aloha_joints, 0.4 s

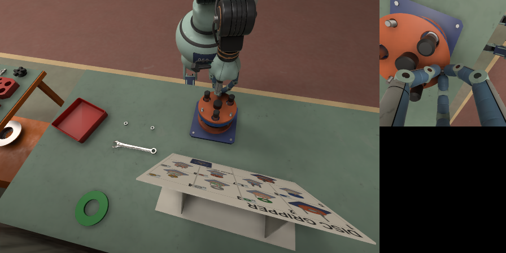R joints -3 11 113 -1 47 -153, 409 18 124, 0 0 -100, -91 41 0, 8, tips 0 -13 146, 10 5 146, -9 6 146. Torso joints 224. Base. Camera 817 -82 614, -48 -1 -88, 1 100 -2
[-0.044, 0.188, 1.964, -0.009, 0.820, -2.672, 0.05, 0.000, -0.013, 0.146, 0.010, 0.005, 0.146, -0.009, 0.006, 0.146, 0.224, 0.000, 0.000, 0.000]

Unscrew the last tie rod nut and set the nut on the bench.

[-0.043, 0.188, 1.969, -0.007, 0.813, -2.948, 0.09, 0.000, -0.016, 0.147, 0.013, 0.006, 0.146, -0.012, 0.008, 0.146, 0.224, 0.000, 0.000, 0.000]
